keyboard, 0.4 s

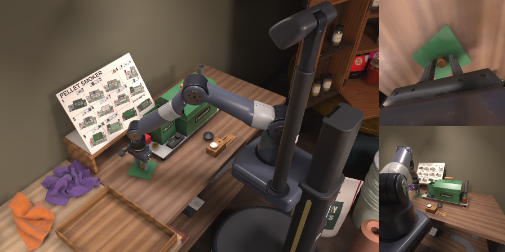R -235 1250 1131, 1 100 0, -79 1 62, 37. Base. Camera 1278, -1 66 75, 100 1 0

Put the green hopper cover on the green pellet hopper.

> f2 x37
